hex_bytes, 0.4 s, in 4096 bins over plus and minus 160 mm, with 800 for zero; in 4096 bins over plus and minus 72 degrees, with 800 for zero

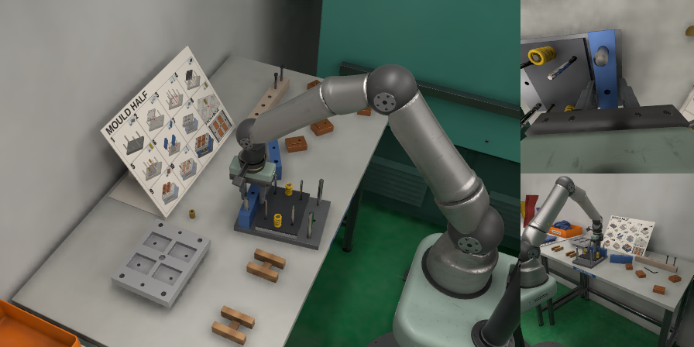R -21 1071 958, 0 100 1, -96 0 29, 40. Base. Camera 1991, 0 72 70, 100 0 0

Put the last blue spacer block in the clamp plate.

6F97FF5B97FE8007C19C2800800800
